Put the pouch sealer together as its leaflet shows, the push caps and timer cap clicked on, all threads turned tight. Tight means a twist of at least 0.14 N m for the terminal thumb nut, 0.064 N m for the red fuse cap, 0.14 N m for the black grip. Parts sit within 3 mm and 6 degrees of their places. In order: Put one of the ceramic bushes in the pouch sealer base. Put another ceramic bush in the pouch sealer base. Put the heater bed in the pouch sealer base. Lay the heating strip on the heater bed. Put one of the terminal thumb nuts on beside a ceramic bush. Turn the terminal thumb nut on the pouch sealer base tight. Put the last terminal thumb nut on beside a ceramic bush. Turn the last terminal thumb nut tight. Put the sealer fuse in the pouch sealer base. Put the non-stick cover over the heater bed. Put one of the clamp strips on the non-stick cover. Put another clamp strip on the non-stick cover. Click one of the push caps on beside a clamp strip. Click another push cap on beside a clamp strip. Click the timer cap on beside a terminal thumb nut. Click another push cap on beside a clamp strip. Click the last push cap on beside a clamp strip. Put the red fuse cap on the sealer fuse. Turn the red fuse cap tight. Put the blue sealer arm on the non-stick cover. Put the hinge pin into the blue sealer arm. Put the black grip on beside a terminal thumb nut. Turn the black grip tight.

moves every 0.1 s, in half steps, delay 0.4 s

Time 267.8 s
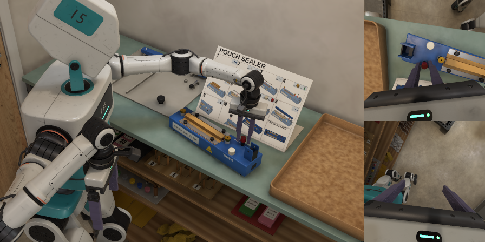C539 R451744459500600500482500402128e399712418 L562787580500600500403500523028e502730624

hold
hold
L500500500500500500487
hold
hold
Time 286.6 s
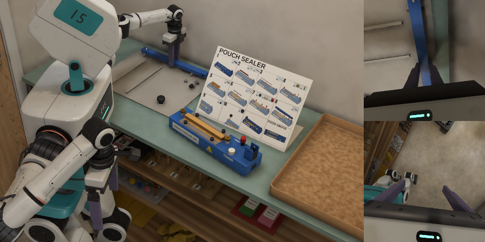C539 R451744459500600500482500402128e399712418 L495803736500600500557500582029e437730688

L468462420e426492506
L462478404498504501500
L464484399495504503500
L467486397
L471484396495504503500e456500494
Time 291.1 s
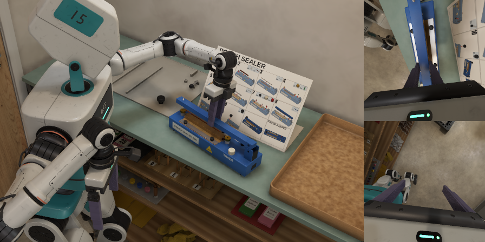C539 R451744459500600500482500402128e399712418 L534779594491599492570512570029e491729654

L499504502511498491500
L500508500
L498512499502498499500
L498516499
L498514499
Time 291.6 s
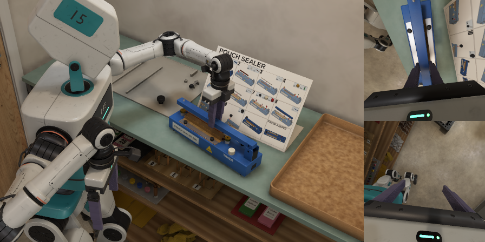C539 R451744459500600500482500402128e399712418 L535781595498600498571502571029e490728654

L498506499
hold
hold
L503498497
L505498495
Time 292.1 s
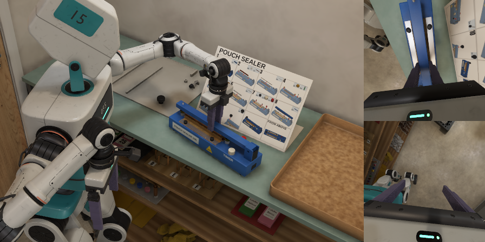C539 R451744459500600500482500402128e399712418 L535785595500600500570500572029e491730654

L506498493
L504498495
L501500498
hold
L500500500
hold
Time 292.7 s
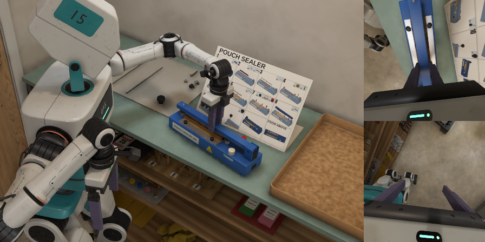C539 R451744459500600500482500402128e399712418 L535785594500600500570500572029e491730653

hold
hold
L501500498500502500510
L501500498500502500506
L501500498500500500500
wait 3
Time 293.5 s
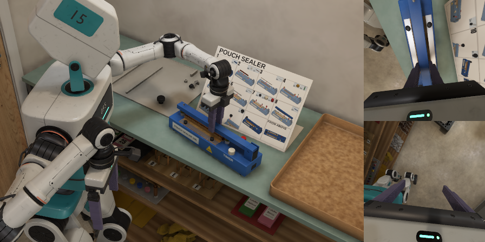C539 R451744459500600500482500402128e399712418 L535785594500600500570500571029e491730653

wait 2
L499488502
L497472503500502500500
L492452508500510500500
L481440517500518500500
L458460538500522500500
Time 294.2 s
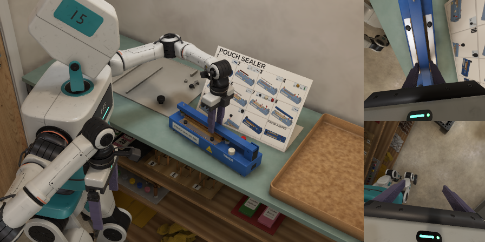C539 R451744459500600500482500402128e399712418 L535785593500600500570500571035e491730653

L435488561500526500500
L429502574500528500500
L433504575501530502500
L441504577501534502500
L447502579499536502500
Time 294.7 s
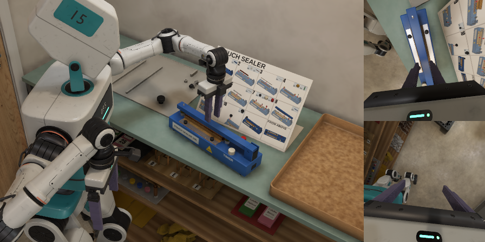C539 R451745459500600500482500402128e399712418 L530774598500600500578500563035e488726657

L453502580499536502500
L461502580501536502500
L469504581501536502500
L475508582501536502500
L482516586502536501500
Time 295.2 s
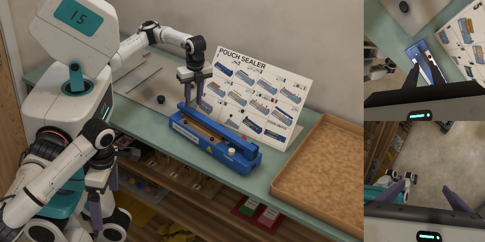C539 R451745459500600500482500402128e399712418 L513774619501600500593499536035e469729676

L490524589502536501500
L498528589502536501500
L504530590500536500500
L511530593500536500500
L518530592502536501500
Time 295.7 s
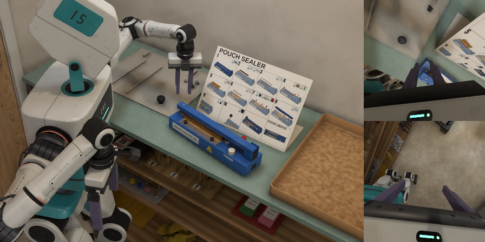C539 R451744459500600500482500402128e399712418 L505776642500600500600500502035e448730686

L524528592502536499500
L530528592502534499500
L532532586502532499500
L531536573500530500500
L520536547501518498500
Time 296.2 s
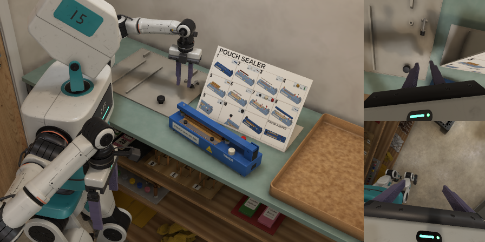C539 R451744459500600500482500402128e399712418 L507785667499600499595500469035e436730688

L509534519502506499500
L503522505
L502512499
L502506499
hold
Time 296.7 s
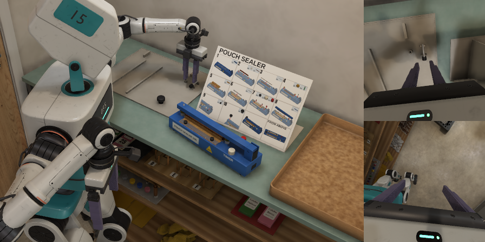C539 R451744459500600500482500402128e399712418 L514794687500600499583500445035e439730688

hold
L503510497500502500500
L503520497
L502526499
L502526499
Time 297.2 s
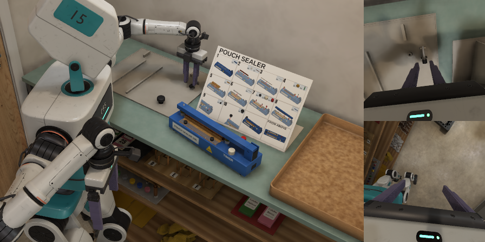C539 R451744459500600500482500402128e399712418 L514797688500600500583500444035e439730688

L501520498
L500512500
L500506500
L500502500
hold
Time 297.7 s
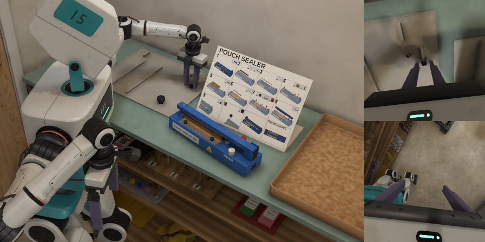C539 R451744459500600500482500402128e399712418 L515802688500600500583500444035e440731688

hold
L500500500500500500472
hold
hold
hold
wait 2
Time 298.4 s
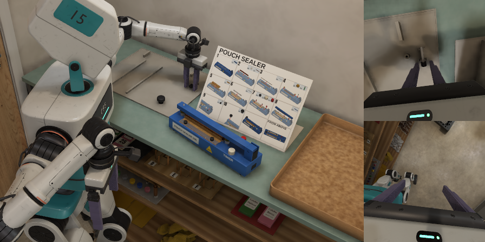C539 R451744459500600500482500402128e399712418 L515804688500600500583500444035e440731688

L502492501
L502478501
L498458493
L488436482
L478434461500502500500
L463452433
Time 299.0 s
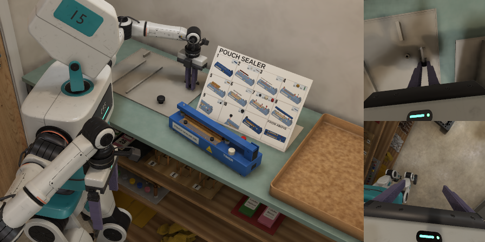C539 R451744459500600500482500402128e399712418 L515804688500600500583500444016e440731688

Re500498500 L452466414499502502500e472502505
L447472406499504502500
L452474404
L455472400498502501500
L462468400498504501500
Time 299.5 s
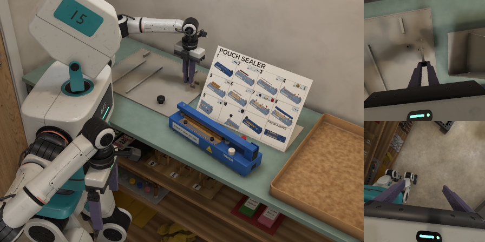C539 R451744459500600500482500402128e399712418 L510790679501600501582500443016e436729689

L468466398
L473466397497502503500
L477468396497504503500
L485476392498504501500
L496488389498504501500e594494468
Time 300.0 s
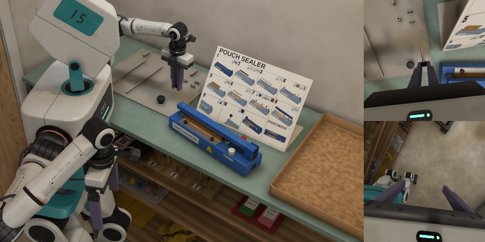C539 R451745459500600500482500402128e398712418 L498781653501600501580500440016e434729689

L504496389498504501500e604490456
L510500389498504501500e607490443
L520500391498504499500e604490434
L532500395498504499500e599490422
L541500397498504499500e590492415
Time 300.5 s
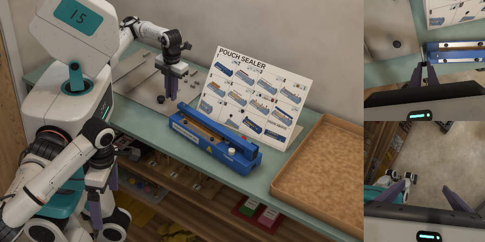C539 R451744459500600500482500402128e398712418 L493774624500600501578500438016e454729684

L548500401498504499500e579494412
L556502406498504499500e566494413
L565502410e552488419
L571500416499504498500e541472422
L578498420499504498500e535476420
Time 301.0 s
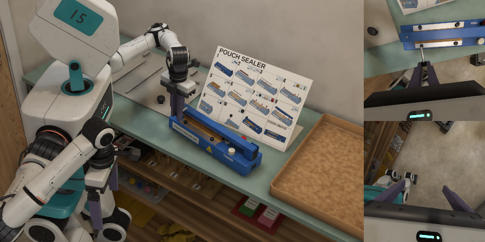C539 R451744459500600500482500402128e398712418 L500774594500600501576501435016e482726664

L583498426499504498500e531490417
L586502431e526494416
L591502434499502498500
L594500439
L593506443499504496500
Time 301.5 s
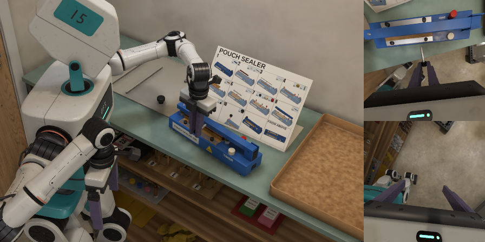C539 R451744459500600500482500402128e399712418 L518774570499600501574501433016e497721640

L587516448
L565528462
L534540483499502498500
L515538498
L505524504
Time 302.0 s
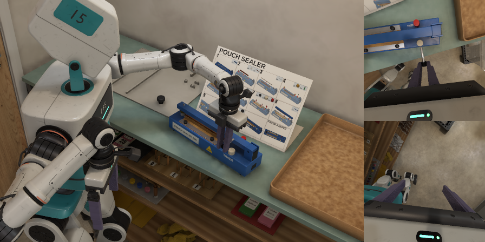C539 R451744459500600500482500402128e398712418 L541774552499600501572501431016e502720614

L501514502
L502512501
L502508501
hold
L499500502
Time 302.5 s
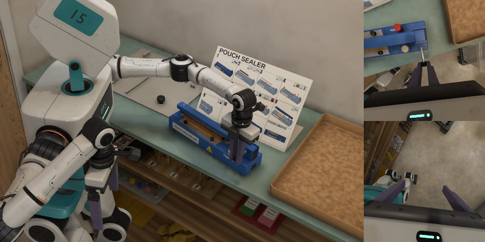C539 R451744459500600500482500402128e398712418 L550783546500600500571500430016e502724603

hold
hold
hold
hold
hold
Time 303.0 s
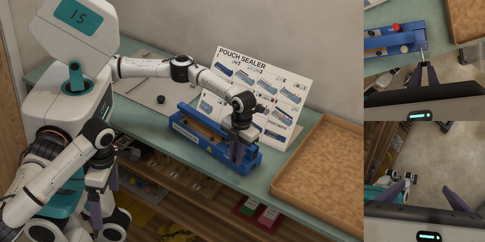C539 R451744459500600500482500402128e398712418 L550784546500600500571500430016e503724604

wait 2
L505500504
L510500507
L512500510
L510500509
L509500511
L509500511
hold
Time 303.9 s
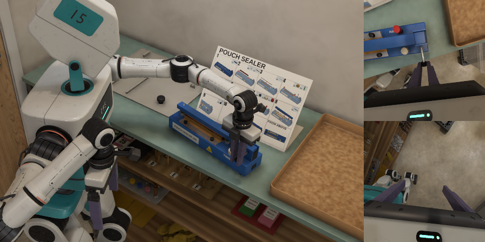C539 R451744459500600500482500402128e398712418 L552784548500600500571500430016e503724604

hold
hold
L508498508
L516498517
L519500520
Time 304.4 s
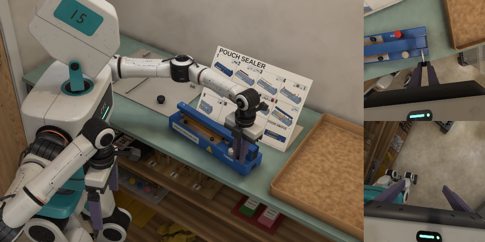C539 R451744459500600500482500402128e398712418 L554784550500600500571500430016e503724604

L519500520
L519500520
L518500517
L515500514
L510500509
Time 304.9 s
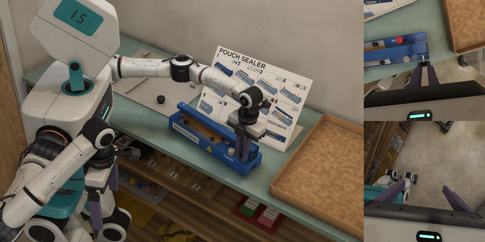C539 R451744459500600500482500402128e398712418 L557784553500600500571500430016e503724604

hold
hold
L502500501500500500535
hold
hold
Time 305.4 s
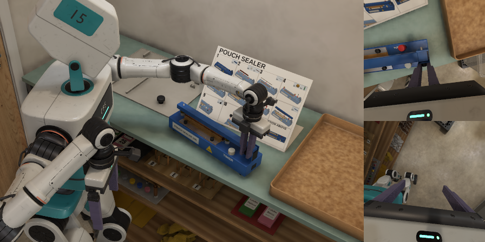C539 R451744459500600500482500402128e398712418 L561784557500600500571500430016e503724603

hold
hold
hold
hold
hold
L498486499
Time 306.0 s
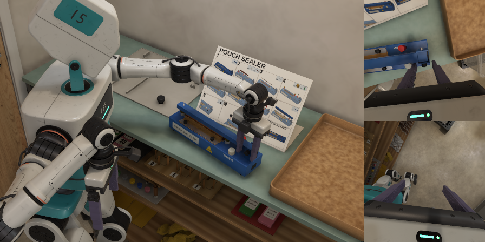C539 R451744459500600500482500402128e398712418 L561784557500600500571500430051e502724603

L498470501500498500500
L491452510501488498500
L482446526500476500500
L465466550500472500500
L447494570500470500500
L439504578499468502500
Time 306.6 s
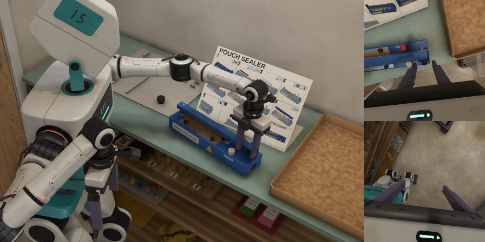C539 R451744459500600500482500402128e398712418 L561780557500600500572500431051e502723603

L438504580499466502500
L439504576499464502500
L442502575499462504500
L442502575499462504500
L442502575501462502500
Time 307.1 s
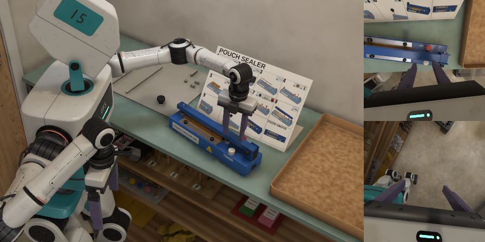C539 R451744459500600500482500402128e398712418 L548774574501600500589499454051e501720627

L442502575501462502500
L443500576499462502500
L443500576499462502500
L443500576499462502500
L442500575501462504500
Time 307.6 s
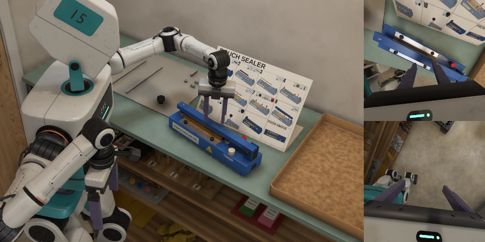C539 R451744459500600500482500402128e398712418 L532774594501600500599499489051e491723653

L442500573501462504500
L445500572499464502500
L446502572500464500500
L446504574502464501500
L443506576501464502500
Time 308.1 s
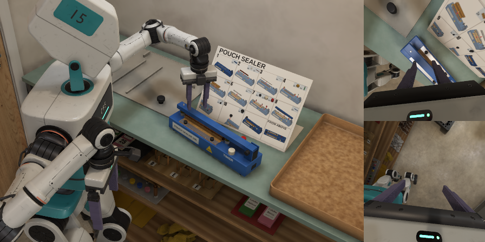C539 R451744459500600500482500402128e398712418 L516774615500600500597500525051e474725672

L442518575499464502500
L442532575499464502500
L442540575501464502500
Re498500499 L443544577502464501500e393520510
L443546576500464500500
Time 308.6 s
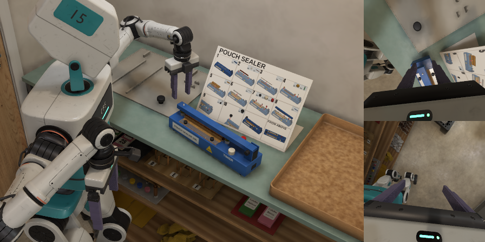C539 R451744459500600500482500402128e398712418 L501776635501600500582500557051e451728685

L448548568500466500500
L462546547501474502500
L481542524501484502500
L495530509502492501500
L499518502
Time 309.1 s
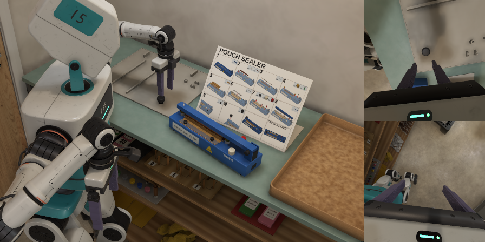C539 R451744459500600500482500402128e398712418 L485787656501600499558500582051e421733689

hold
L500502500
hold
hold
L501510502
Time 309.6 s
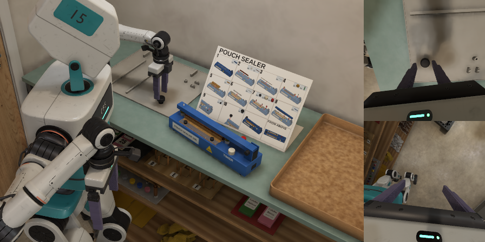C539 R451744459500600500482500402128e398712418 L481796661500600500548500587051e412733688

L503520505
L503526503e500504500
L502526501e500504500
L502520501e500500500
L500512500e500498500
L498506499e498500499
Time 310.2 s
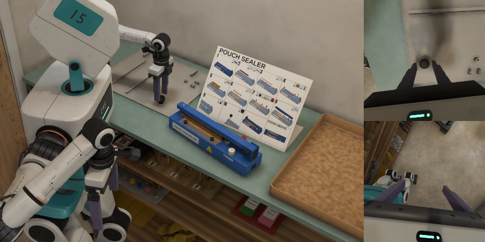C539 R451744459500600500482500402128e398712418 L482799662500600500548500587051e412733688

Le498502499
L500500500
hold
L500500500498500499476
hold
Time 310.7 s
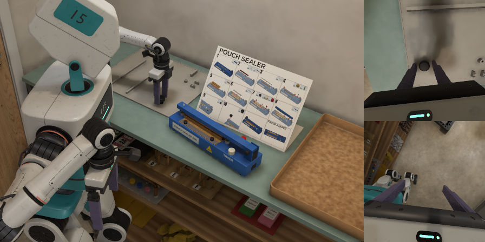C539 R451744459500600500482500402128e398712418 L482803662500600500549500587051e412733688

L500500500500500500500
hold
hold
hold
L500498500
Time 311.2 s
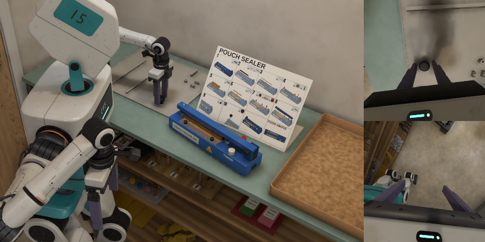C539 R451744459500600500482500402128e398712418 L482803662500600500549500587051e411733688

L500486500
L500472500500498500500
L501452498500488500500
L504438493500476500500
L512438479500470500500
L518446466499468502500
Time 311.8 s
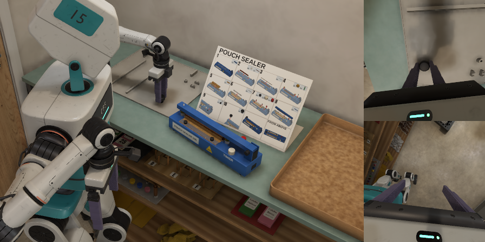C539 R451744459500600500482500402128e398712418 L482801662500600500548500587034e411733688

L519460462499468502500
L519470462500468500500
L519474464500466500500
L518476466500464500500
L517476468500464500500
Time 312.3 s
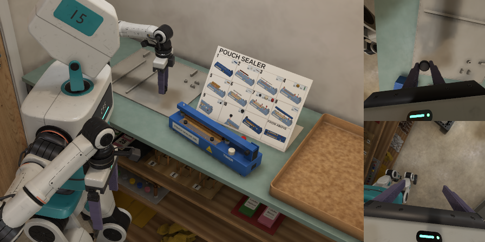C539 R451744459500600500482500402128e398712418 L485786656500600500526500597034e417733689

L516474467498464499500
L515474469498464499500
L517476469500464500500
L517476469500466500500
L515478469499466502500
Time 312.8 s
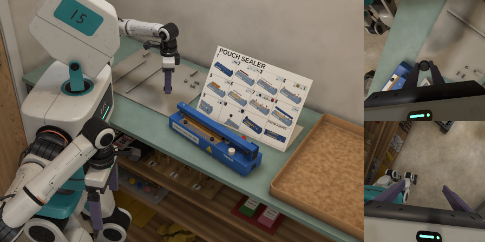C539 R451744459500600500482500402128e398712418 L490778647500600500492500600034e430731689

L515480469499466502500
L517484469500466500500
L517488468501466498500
L516490467500466500500
L517490468498464499500e533486484
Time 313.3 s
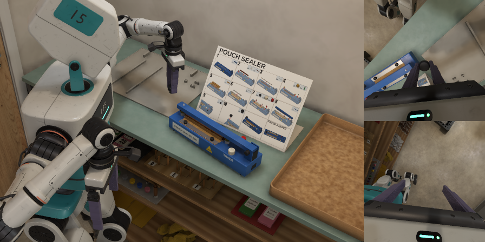C539 R451744459500600500482500402128e398712418 L494772638500600500460500592034e442729688

L517490468498464499500
L518488466500464500500
L519490464500464500500
L519494462500464500500
L518500466500466500500
